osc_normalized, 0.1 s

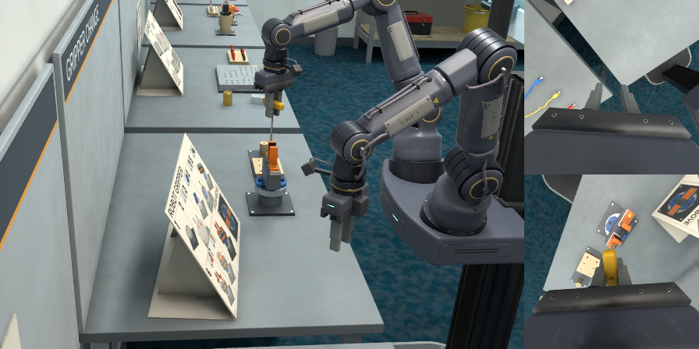R 484 -195 272, 0 0 -100, 80 60 0, 17. L 410 381 205, 0 -1 -100, -68 -74 1, 32. Base. Camera 734 1535 921, -12 -89 -43, -99 11 5

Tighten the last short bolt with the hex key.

[0.001, 0.005, -0.004, 0.007, -0.001, 0.291, 1.00, 0.000, 0.000, 0.000, 0.000, 0.000, 0.000, 0.41, 0.000, 0.000, 0.000]
